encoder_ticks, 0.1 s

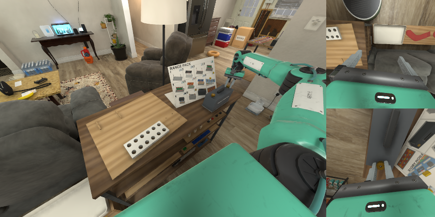R joints 101 74 -112 52 -81 83 -146, 529 -794 133, 0 0 -100, 84 54 0, 22. L joints 151 69 -124 123 120 -100 50, 405 348 367, 0 0 -100, 0 100 0, 110. Torso joints 628. Base. Head -28 45. Camera 126 -39 601, 63 -33 -71, -46 -89 0
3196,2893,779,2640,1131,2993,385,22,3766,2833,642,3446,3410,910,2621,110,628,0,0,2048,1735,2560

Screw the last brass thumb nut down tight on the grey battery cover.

3190,2893,788,2638,1128,2994,685,14,3766,2833,641,3446,3410,910,2621,110,628,0,0,2048,1736,2560
